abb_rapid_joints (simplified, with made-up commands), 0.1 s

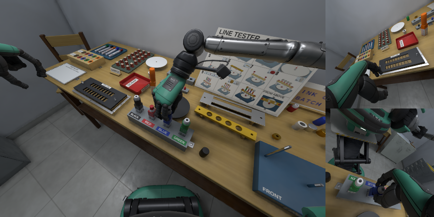R joints 110 38 -99 104 131 -74 -75, 394 -32 116, 0 -1 -100, -68 73 0, 21, tips 15 27 125, 24 63 125, 6 64 126, -10 40 66, -21 39 59. L joints 112 94 -84 108 92 -69 4, 485 425 206, 0 0 -100, -98 19 0, 47, tips 15 -16 124, 24 -77 125, 7 -78 126, -10 -40 66, -21 -39 60. Torso joints 189. Base. Camera 167 -3 429, 63 -2 -78, -3 -100 1
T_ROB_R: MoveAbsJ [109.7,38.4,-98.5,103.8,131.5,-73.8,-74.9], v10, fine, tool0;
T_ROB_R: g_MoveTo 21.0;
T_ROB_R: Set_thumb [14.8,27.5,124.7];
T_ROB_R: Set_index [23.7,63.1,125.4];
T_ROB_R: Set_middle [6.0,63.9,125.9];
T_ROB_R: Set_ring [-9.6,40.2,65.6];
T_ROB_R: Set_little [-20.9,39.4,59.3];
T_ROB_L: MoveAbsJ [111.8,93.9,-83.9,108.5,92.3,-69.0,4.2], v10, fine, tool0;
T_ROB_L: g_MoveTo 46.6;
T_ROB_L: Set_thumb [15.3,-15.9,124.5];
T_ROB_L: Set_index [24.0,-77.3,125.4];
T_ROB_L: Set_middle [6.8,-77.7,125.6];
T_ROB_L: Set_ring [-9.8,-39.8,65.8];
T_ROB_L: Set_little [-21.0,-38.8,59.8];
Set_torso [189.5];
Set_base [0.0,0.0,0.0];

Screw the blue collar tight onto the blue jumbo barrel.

T_ROB_R: MoveAbsJ [115.3,47.0,-103.6,115.3,124.9,-56.2,-49.1], v500, fine, tool0;
T_ROB_R: g_MoveTo 5.3;
T_ROB_R: Set_thumb [16.7,43.0,120.8];
T_ROB_R: Set_index [22.7,57.1,123.6];
T_ROB_R: Set_middle [6.0,56.8,123.4];
T_ROB_R: Set_ring [-9.6,40.2,62.7];
T_ROB_R: Set_little [-20.9,39.4,57.3];
T_ROB_L: MoveAbsJ [112.0,94.0,-83.7,108.6,92.3,-69.3,4.2], v10, fine, tool0;
T_ROB_L: g_MoveTo 46.7;
T_ROB_L: Set_thumb [15.5,-16.4,123.9];
T_ROB_L: Set_index [24.1,-77.5,125.5];
T_ROB_L: Set_middle [6.8,-77.9,125.6];
T_ROB_L: Set_ring [-9.9,-39.9,65.7];
T_ROB_L: Set_little [-20.8,-38.7,59.8];
Set_torso [188.1];
